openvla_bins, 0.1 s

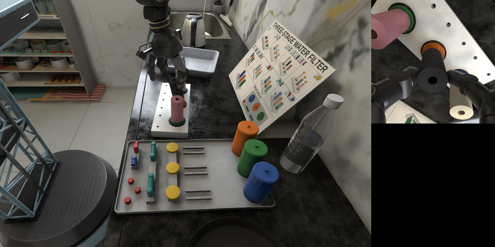R -41 -153 709, 17 71 69, -66 -43 61, 35, tips 0 -31 175, 30 94 176, 0 27 177, -30 98 175. Base. Camera 516, 3 -72 -69

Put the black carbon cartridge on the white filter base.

130 128 128 128 127 129 34 128 128 128 128 128 128 128 128 128 128 128 128 128 128 128
